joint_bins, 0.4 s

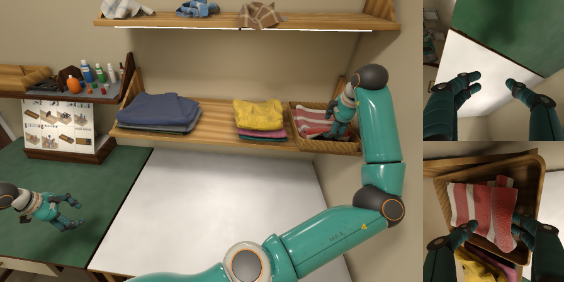R joints 120 118 -51 73 -93 107 10, 384 -667 1200, 44 -22 -87, -78 39 -49, 53, tips 0 -36 145, 12 34 147, -12 35 146. L joints 96 96 -56 123 -72 64 56, 477 209 965, 26 -42 -87, 97 11 23, 43, tips 0 30 146, 12 -30 146, -12 -29 146. Torso joints 384. Base. Camera -84 -97 1601, 76 -24 -60, -31 -95 -1

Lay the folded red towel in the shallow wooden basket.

131 137 134 141 131 131 133 108 128 128 128 128 128 128 128 128 128 128 128 128 128 128 128 128 86 128 128 128 128 128 128 128 128 128 128 128 128 128
